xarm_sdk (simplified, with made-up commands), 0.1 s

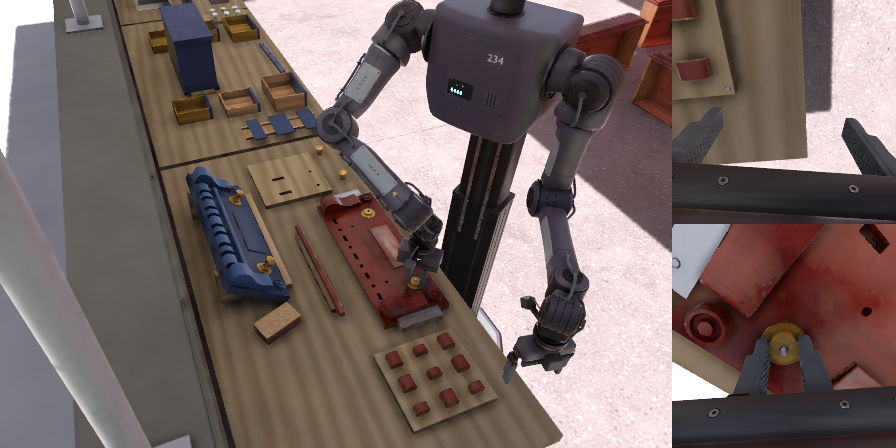R 297 11 37, 0 0 -100, 26 -96 0, 25. L 416 379 98, 0 0 -100, -77 64 0, 110. Base. Camera 1194 425 1137, -58 -45 -68, -62 79 1
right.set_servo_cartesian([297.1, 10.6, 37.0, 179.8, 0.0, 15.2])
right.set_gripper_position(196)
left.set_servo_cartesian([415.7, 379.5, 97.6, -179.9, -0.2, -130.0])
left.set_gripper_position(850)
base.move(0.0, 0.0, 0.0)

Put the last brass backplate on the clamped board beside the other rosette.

right.set_servo_cartesian([296.8, 10.7, 35.5, 179.8, 0.0, 15.2])
right.set_gripper_position(312)
left.set_servo_cartesian([415.9, 379.7, 97.5, -179.9, -0.2, -130.0])
base.move(-0.1, -0.1, 0.0)
